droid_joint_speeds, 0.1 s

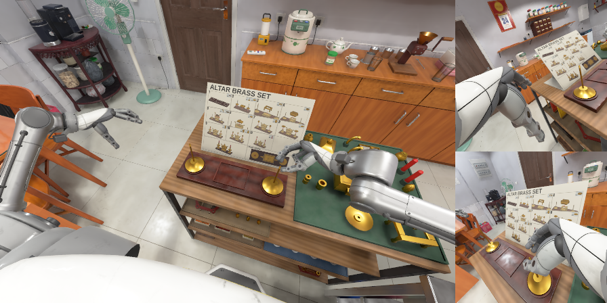R joints 41 61 -64 131 41 -30 85, 505 -46 172, -25 70 -67, 94 34 0, 24, tips 15 30 134, 26 70 135, 7 71 135, -11 43 71. L joints -13 48 35 114 93 -69 -20, 466 524 177, 25 -38 -89, -88 30 -38, 104, tips 9 10 133, 25 -112 135, 6 -113 135, -11 -113 131. Torso joints 797. Base. Camera 126 24 651, 60 19 -77, 30 -95 0

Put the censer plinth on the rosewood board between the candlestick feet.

[0.03, 0.01, 0.02, 0.03, 0.03, -0.03, 0.02, 0.77, 0.000, 0.000, 0.000, 0.000, 0.000, 0.000, 0.000, 0.000, 0.000, 0.000, 0.000, 0.000, 0.00, 0.00, 0.00, 0.00, 0.00, 0.00, 0.00, 0.00, 0.000, 0.000, 0.000, 0.000, 0.000, 0.000, 0.000, 0.000, 0.000, 0.000, 0.000, 0.000, 0.000, 0.000, 0.000, 0.00]
